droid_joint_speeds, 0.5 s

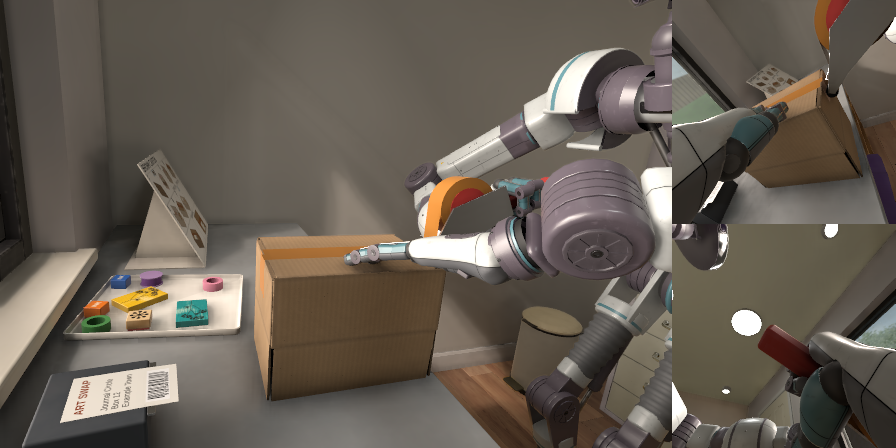R joints 63 47 -83 123 48 52 19, 435 77 1065, 6 98 16, 30 -17 94, 31, tips -4 -2 150, 30 51 87, 7 50 81. L joints 95 59 -84 102 108 -35 -40, 717 169 926, 12 -23 -96, -40 88 -26, 35, tips 72 -128 92, 37 -176 120, 6 -190 125. Torso joints 466. Base. Camera 998 587 1177, -33 -91 -25, -94 32 7

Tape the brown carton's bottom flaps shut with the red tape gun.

[0.00, -0.01, 0.00, -0.02, -0.02, 0.02, 0.01, 0.74, -0.008, 0.002, -0.002, 0.000, 0.000, 0.000, 0.004, -0.006, -0.008, 0.00, 0.00, 0.00, 0.00, 0.00, 0.00, 0.00, 0.83, 0.000, 0.000, 0.000, 0.000, 0.000, 0.000, 0.000, 0.000, 0.000, 0.000, 0.000, 0.000, 0.000]
